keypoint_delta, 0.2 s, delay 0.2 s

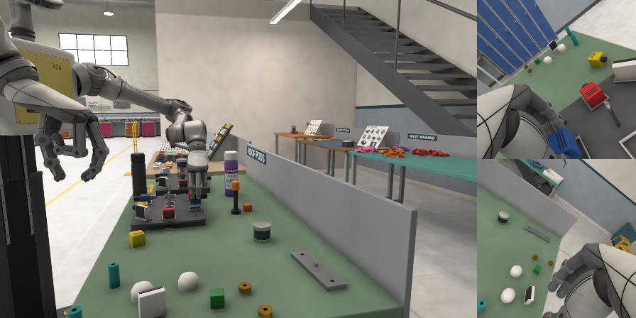R -267 90 483, 1 100 0, 100 -1 8, 28, tips 15 29 134, 25 73 136, 7 72 135, -11 43 71. L -149 265 995, 0 100 0, -21 0 98, 29, tips 15 -27 134, 26 -71 136, 7 -72 135, -11 -46 60. Base. Camera 349, 0 15 99, 100 1 0

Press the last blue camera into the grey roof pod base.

R500500500495500500504500501t500499500i499501500m500501500r500500500 L499519501503501484498500513t503471491i498516495m499512496r500501500 B500500500
